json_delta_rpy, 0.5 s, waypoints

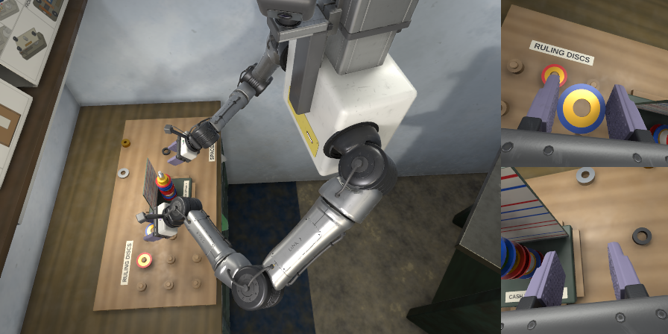R 466 -230 991, 75 -16 -64, -22 -98 0, 50. L 588 46 1020, 76 -11 -64, -15 -99 0, 53. Base. Camera 391 515 2068, -15 -49 -86, -95 30 -1

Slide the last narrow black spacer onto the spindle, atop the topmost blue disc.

{"right": {"position": {"x": 39.1, "y": -114.5, "z": -73.8}, "rotation": {"roll": -0.3, "pitch": 0.1, "yaw": -16.6}}, "left": {"position": {"x": -60.5, "y": -165.0, "z": 76.7}, "rotation": {"roll": -0.2, "pitch": 0.0, "yaw": -20.4}, "grip": 0.49}}
